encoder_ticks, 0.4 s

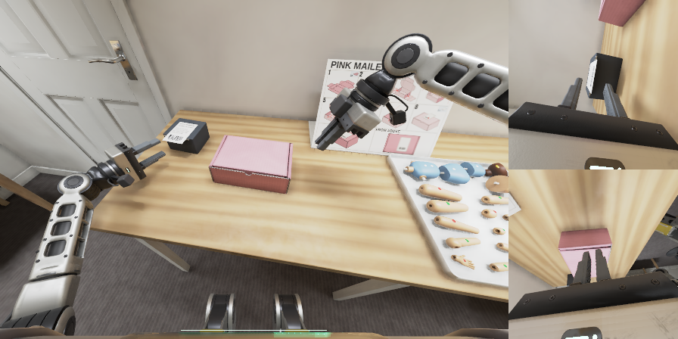R joints 83 53 -76 99 105 -81 -45, 457 -173 964, 0 42 -91, -100 0 0, 10. L joints 4 25 16 91 98 -53 17, 529 310 881, 81 -58 -9, -6 6 -100, 40. Torso joints 375. Base. Head 0 49. Camera 118 0 1246, 66 0 -75, 0 -100 0
2992,2656,1182,3179,3240,1130,1541,10,2089,2327,2234,3082,3161,1447,2243,40,375,0,0,2048,2049,2602

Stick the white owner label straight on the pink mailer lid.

2992,2650,1181,3172,3238,1130,1542,10,2091,2325,2232,3079,3155,1457,2254,40,375,0,0,2048,2049,2601
